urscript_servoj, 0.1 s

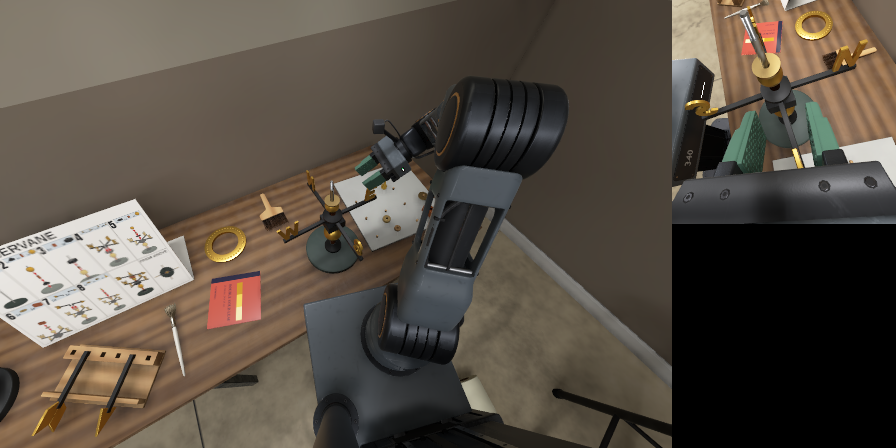R joints 25 21 111 45 87 39, 426 -22 312, -9 82 -56, 99 11 1, 42. Torso joints 532. Base. Camera 7 151 786, 52 -12 -84, -22 -98 0
servoj([0.4336, 0.3671, 1.9337, 0.7917, 1.5112, 0.6806])
rq_move(140)
set_torso([0.532])
set_base([0.000, 0.000, 0.0000])

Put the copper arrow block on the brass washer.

servoj([0.5554, 0.4114, 1.9150, 0.8233, 1.4195, 0.7038])
set_base([0.000, 0.000, 0.0003])
